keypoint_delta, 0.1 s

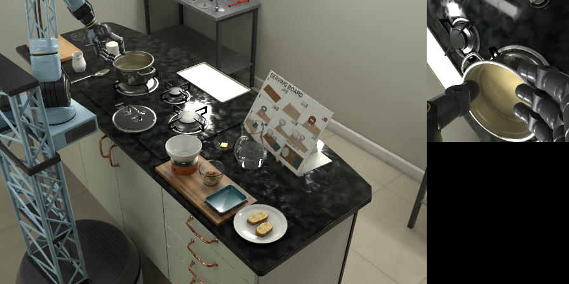R -479 1135 2247, 51 86 3, -86 51 8, 45, tips 0 -35 176, 30 33 178, 0 33 178, -30 33 178. Base. Camera 1367, 0 60 80, 100 0 0

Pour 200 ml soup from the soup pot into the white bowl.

R468501541507494519500502502t500499500i500500500m500500500r500500500 B500500500
